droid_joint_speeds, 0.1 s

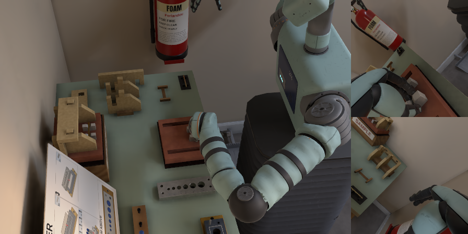R joints -49 76 83 135 123 -92 52, 291 -423 1091, 0 0 -100, 100 0 0, 81, tips 13 -10 103, 18 89 104, 3 90 105. L joints 70 53 -71 122 87 -54 12, 383 23 884, 5 -4 -100, -8 100 -4, 7, tips 13 -28 104, 20 -48 105, 6 -49 105. Torso joints 227. Base. Camera 544 898 1931, -7 -68 -73, -100 10 1

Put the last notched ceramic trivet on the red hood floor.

[0.00, 0.00, -0.01, 0.00, 0.00, 0.00, 0.00, 0.00, 0.000, 0.000, 0.000, 0.000, 0.000, 0.000, 0.000, 0.000, 0.000, 0.02, -0.02, -0.01, -0.09, 0.17, 0.01, -0.09, 1.00, 0.000, 0.000, 0.000, 0.000, 0.000, 0.000, 0.000, 0.000, 0.000, 0.000, 0.000, 0.000, 0.00]
